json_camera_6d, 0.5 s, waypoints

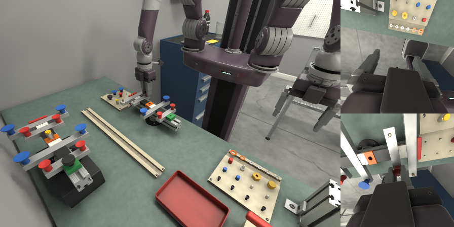R -120 -109 786, -3 79 61, -76 -41 50, 21. L 375 15 460, -2 80 60, -75 -41 51, 94. Base. Camera 501, 3 -79 -61
{"right": {"position": [-0.120, -0.109, 0.786], "rotation": [-0.652, 0.447, -0.613, -0.758, -0.413, 0.505], "gripper": 0.021}, "left": {"position": [0.375, 0.015, 0.460], "rotation": [-0.658, 0.443, -0.609, -0.753, -0.412, 0.513], "gripper": 0.094}, "base": [0.000, 0.000, 0.000]}

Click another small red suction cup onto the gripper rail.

{"right": {"position": [-0.119, -0.112, 0.784], "rotation": [-0.657, 0.446, -0.608, -0.754, -0.420, 0.506], "gripper": 0.000}, "left": {"position": [0.372, 0.016, 0.459], "rotation": [-0.658, 0.445, -0.607, -0.752, -0.418, 0.510], "gripper": 0.094}, "base": [0.000, 0.000, 0.000]}
